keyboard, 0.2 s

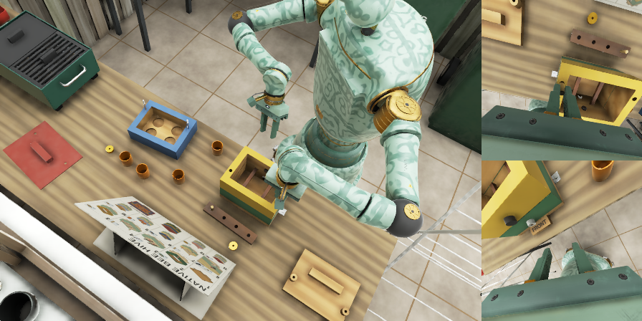R 168 1071 682, -3 91 -42, -63 31 71, 41. L 186 996 411, 1 100 0, -84 1 54, 8. Base. Camera 1175, 6 88 47, 100 -7 0

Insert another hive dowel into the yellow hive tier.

L> d1 f5 x8
